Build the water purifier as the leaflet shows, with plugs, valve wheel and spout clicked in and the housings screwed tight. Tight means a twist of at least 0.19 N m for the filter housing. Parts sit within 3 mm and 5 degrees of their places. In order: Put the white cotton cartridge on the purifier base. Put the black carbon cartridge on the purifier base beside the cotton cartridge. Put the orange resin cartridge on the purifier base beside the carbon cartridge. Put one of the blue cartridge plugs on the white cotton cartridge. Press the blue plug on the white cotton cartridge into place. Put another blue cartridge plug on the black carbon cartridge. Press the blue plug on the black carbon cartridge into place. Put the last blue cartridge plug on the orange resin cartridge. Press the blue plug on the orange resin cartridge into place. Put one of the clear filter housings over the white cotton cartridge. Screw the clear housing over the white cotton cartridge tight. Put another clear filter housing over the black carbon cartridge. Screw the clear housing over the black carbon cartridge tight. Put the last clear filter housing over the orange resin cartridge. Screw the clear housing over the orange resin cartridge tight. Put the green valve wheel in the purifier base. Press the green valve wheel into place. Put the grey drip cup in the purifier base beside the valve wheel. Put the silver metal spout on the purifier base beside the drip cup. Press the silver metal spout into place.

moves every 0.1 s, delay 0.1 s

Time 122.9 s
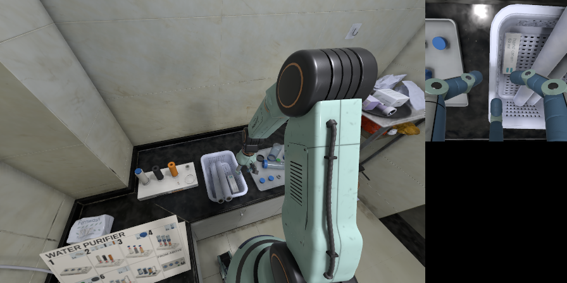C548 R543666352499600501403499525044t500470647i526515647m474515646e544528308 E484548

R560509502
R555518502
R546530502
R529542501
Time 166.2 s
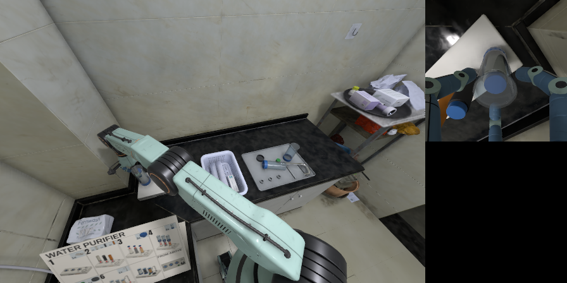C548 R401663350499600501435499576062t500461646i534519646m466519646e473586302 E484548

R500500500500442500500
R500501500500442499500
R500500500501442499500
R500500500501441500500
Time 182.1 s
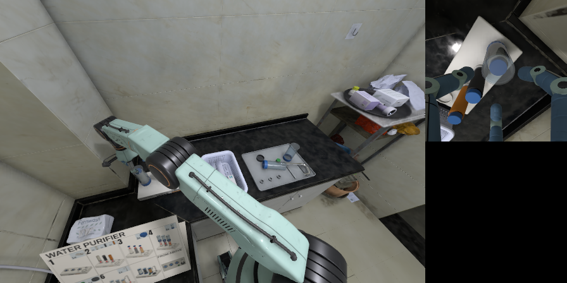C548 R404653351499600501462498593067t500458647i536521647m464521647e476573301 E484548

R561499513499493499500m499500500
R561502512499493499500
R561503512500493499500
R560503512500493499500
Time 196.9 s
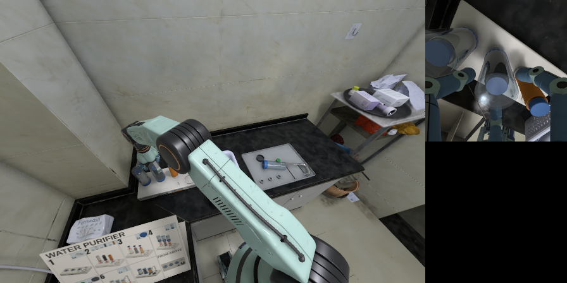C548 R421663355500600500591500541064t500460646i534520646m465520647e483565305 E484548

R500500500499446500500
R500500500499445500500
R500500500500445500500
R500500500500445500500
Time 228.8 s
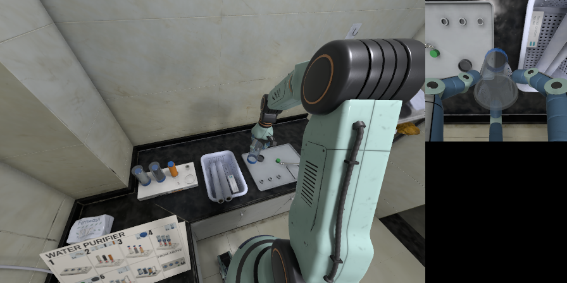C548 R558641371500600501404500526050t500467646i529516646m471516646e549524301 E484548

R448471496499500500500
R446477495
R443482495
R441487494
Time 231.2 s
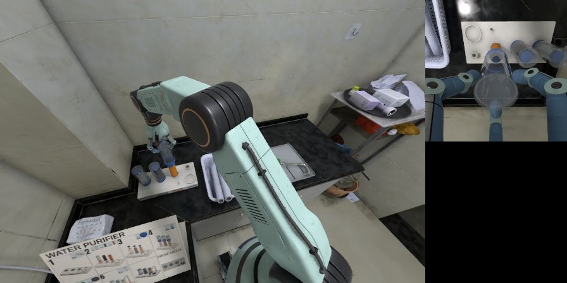C548 R442629360500600500404500526050t500467646i529516646m471516646e501540302 E484548

R501530501
R500537500
R500544500
R500545500501500500500
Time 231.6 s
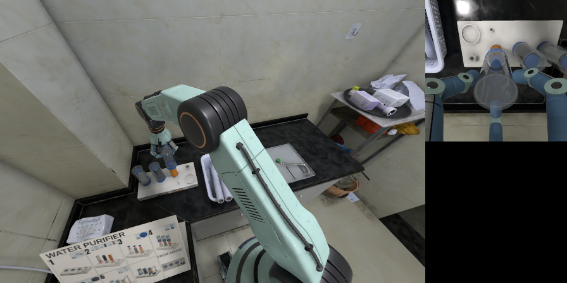C548 R442641361500600499404500526050t500467646i529516646m471516646e499544304 E484548

R500538500
R500529499
R500519500
R501513500
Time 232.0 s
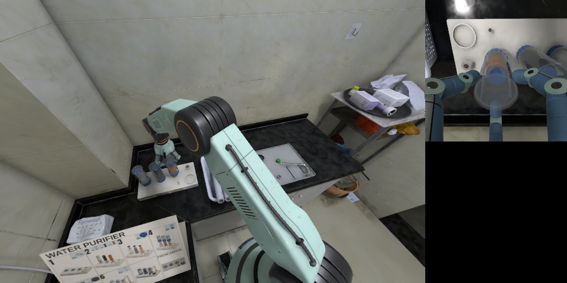C548 R442658361500600500404500526050t500467646i529516646m471516646e495551308 E484548

R500511500
R500510500
hold
R500507499t500514495i483491494
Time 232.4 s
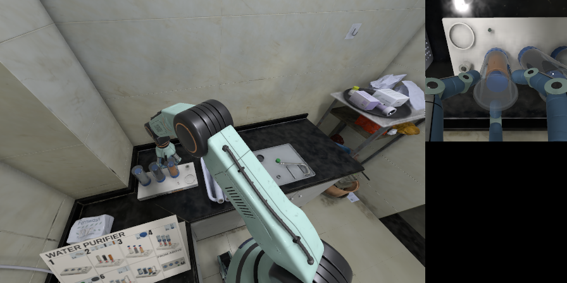C548 R442662361500600501404499526049t500467646i528516645m471516646e494554309 E484548

hold
hold
R499497499
R499486500
R500475501
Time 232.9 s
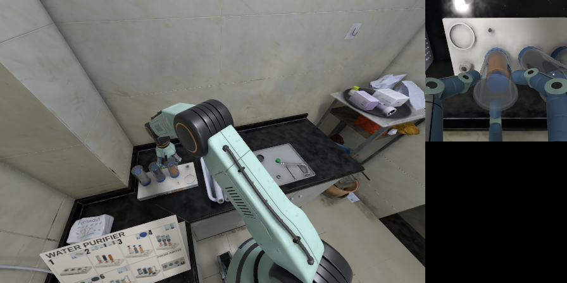C548 R442662361500600500404500526050t500467645i528516646m471516646e494553309 E484548

R501470500
R501472500
R500478501
R500487501
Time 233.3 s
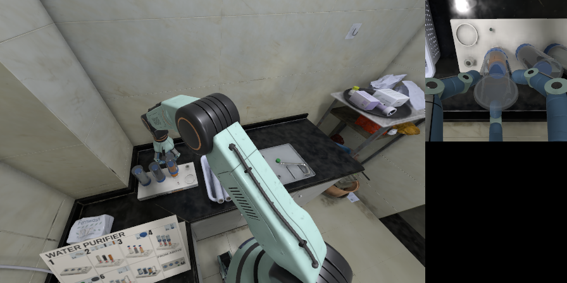C548 R443650361500600500404499526050t500467645i528516646m471516646e497548306 E484548

hold
hold
hold
R498507498
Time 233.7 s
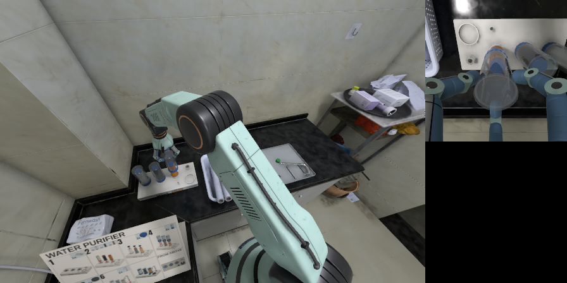C548 R443647361500600500404500526050t500467645i528516646m471516646e498547305 E484548

R497515497
R498521498
R500523499
R501520500
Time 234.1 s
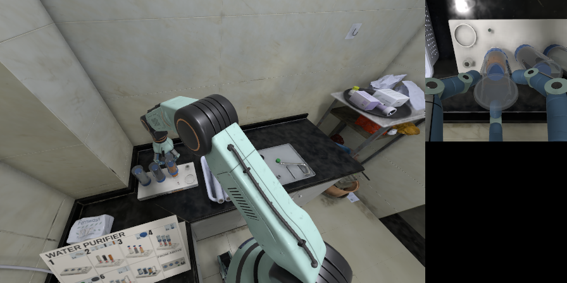C548 R442654360500600500404500526050t500467645i528516646m471516646e496549306 E484548

R500516500
R500512500
R500510500
R500509500
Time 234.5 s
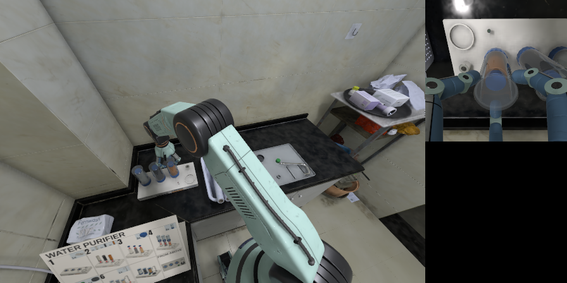C548 R442661360500600500404500526050t500467645i528516646m471516646e495553308 E484548

R500508500
R500504500
hold
hold
R500502500500523500500
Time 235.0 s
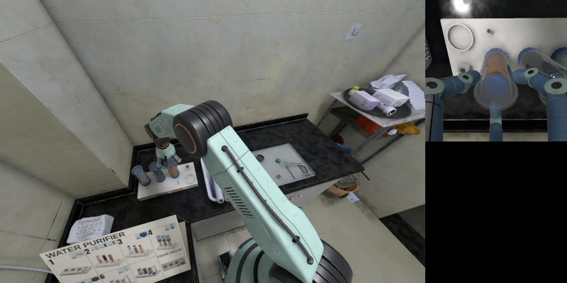C548 R442663361500600500404500526050t500467645i529516646m471516646e494554309 E484548

R500502500500547499500
R499502500500556499500
R499502500500557500500
R500502499500558500500
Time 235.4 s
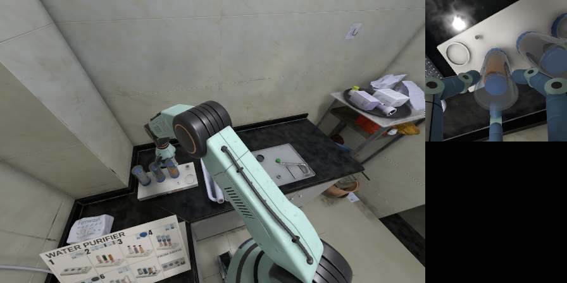C548 R442663361500600500431500573050t500467645i529516646m471516646e494554309 E484548

R500502499500557500500
R500502500500557500500
R500502500500557500500
R500502499500557500500
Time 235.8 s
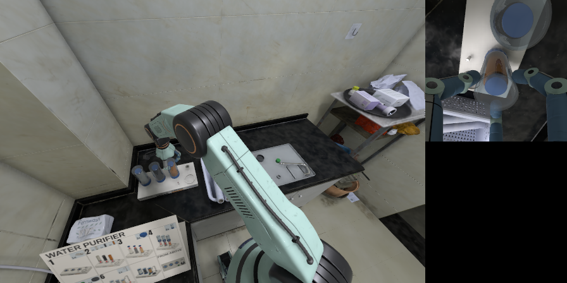C548 R442663360500600500500500600050t500468645i529516646m471517646e494554309 E484548

R500502499500557500500
R500502500500557499500
R500502500500557499500
R500502499500557500500
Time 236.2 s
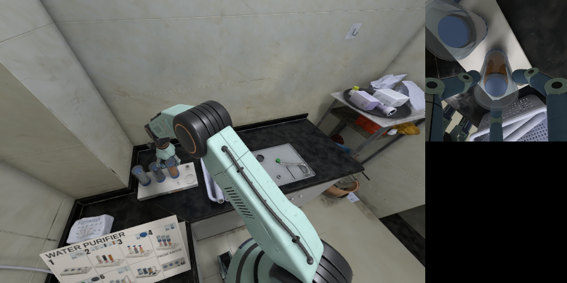C548 R442663361500600500582500558050t500468645i529516646m472517646e494554309 E484548

R500502499500558500500
R500502499500558500500
R500502499500554500500
R500501499500533500500
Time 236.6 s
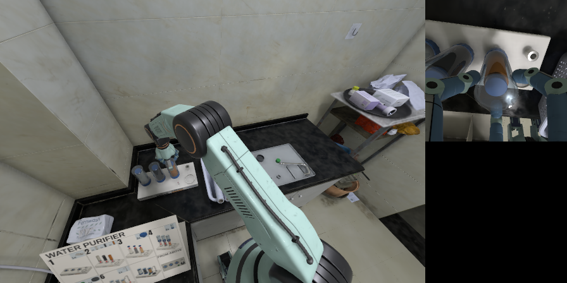C548 R442664360500600500597500475050t500468645i529516646m472517646e494554309 E484548

R500501499500512500500t500510497i485493496m513492496
Rt500504499i495498499m505497499
Rt500499500i501500500m499501500
Rt500497500i503501500m497502500
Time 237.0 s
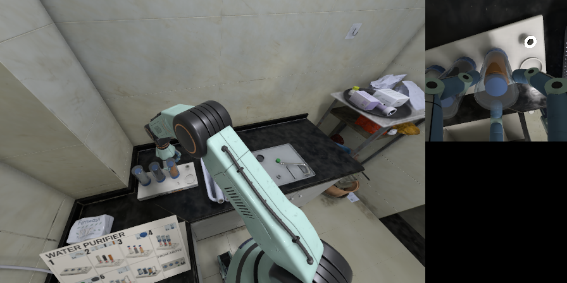C548 R442664360500600501586500448051t500467646i530516646m471517646e494554309 E484548

Rt500496500i503502500m496502500
hold
Rt500499500
Rt500499500i501501500m498501500
R500500500500496500500t500498500i501502500
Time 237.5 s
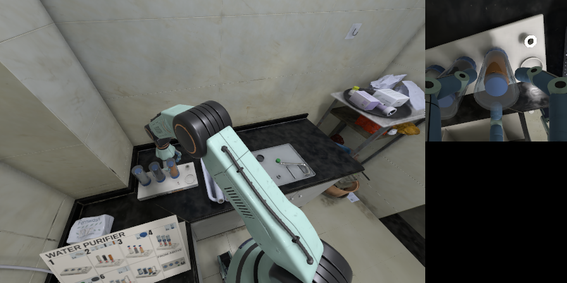C548 R442664360500600500586500448059t500463646i533518646m468519646e494554309 E484548

R500498500500477500500t500498501
R500497500499457500500t500498501m499501501
R500497500499447500500
R500499501500445500500
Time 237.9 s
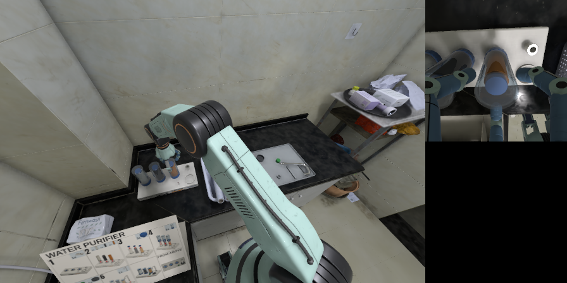C548 R442663360500600500598500479062t500461646i534520646m466520646e494554309 E484548

R500500500500446500500
R500500500500445500500
R500500500500445500500
R500500500499446500500
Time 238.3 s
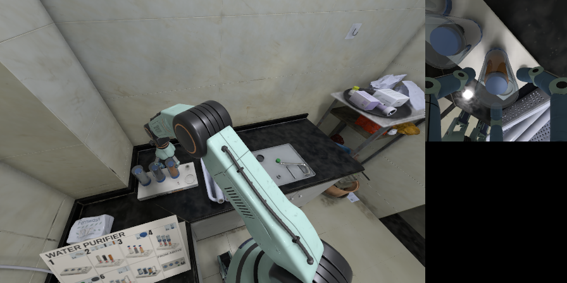C548 R442663360500600500581500558063t500460647i534520646m466520647e494554309 E484548

R500500500499445500500
R500500500500445501500
R500500500500446501500
R500500500500445500500
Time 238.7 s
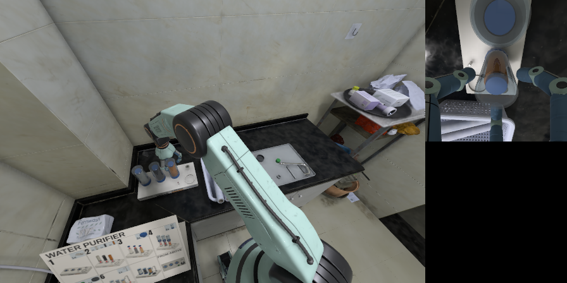C548 R442663360500600500512500599063t500460647i534520646m466520647e494554308 E484548

R500500500500445500500
R500500500499445500500
R500500500499445500500
R500501500500446500500
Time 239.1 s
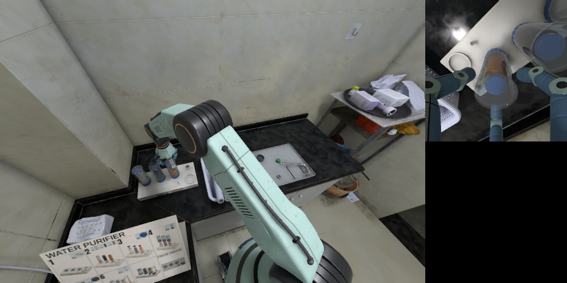C548 R442663360500600500435500576063t500460647i534520646m466520647e494554309 E484548

R500501500500446500500
R500500500500445500500
R500500500500445500500
R500500500500445500500
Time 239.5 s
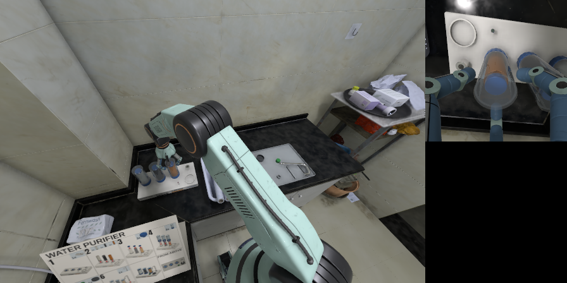C548 R442663360500600500400500504063t500460647i534520646m466520647e494554309 E484548

R499500500500445500500
R500500500500446500500
R500500500500445500500
R500499500500445500500
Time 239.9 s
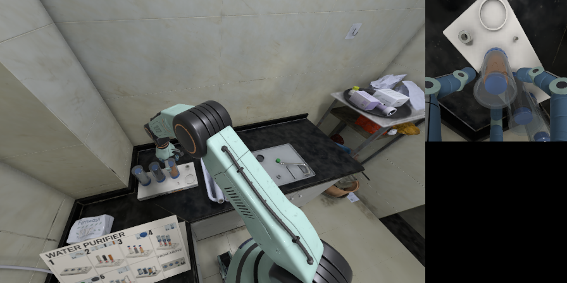C548 R442663360500600500430500429063t500460647i534520646m466520647e494554309 E484548

R500500500499445500500
R500501499499446500500m500501500
R500501499500446500500
R500500500500449500500
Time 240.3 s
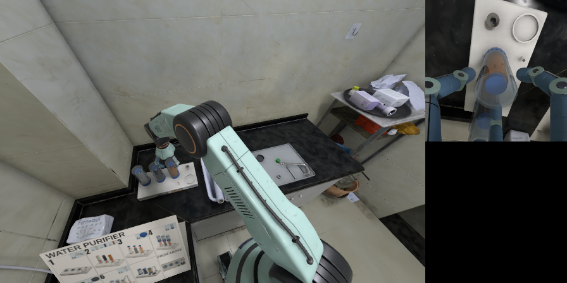C548 R442663360500600500506500400063t500460647i534520646m466520647e494554309 E484548

R500500500500468500500
hold
hold
R500499500500500500500
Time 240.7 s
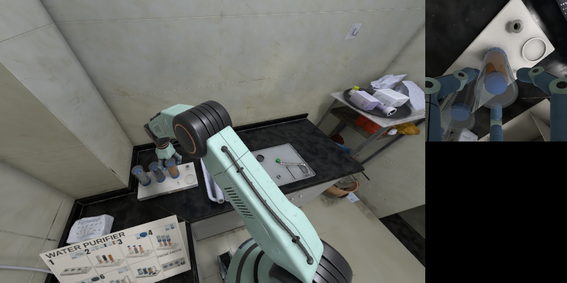C548 R442663360501600500552500414063t500460647i534520646m466520647e494554309 E484548

hold
Rt500506500i496497501m506497500
Rt500501500i499499500m502498499
Rt500506499i492495499m509495498
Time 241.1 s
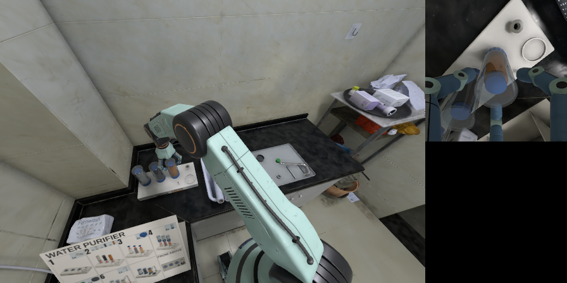C548 R442663360500600500552500414061t500461647i533520646m467519647e494554309 E484548

Rt500505500i496497500m505497500
Rt500505500i496498500
Rt500502499i496498499m503498499
Rt500508497i488493496m511494496
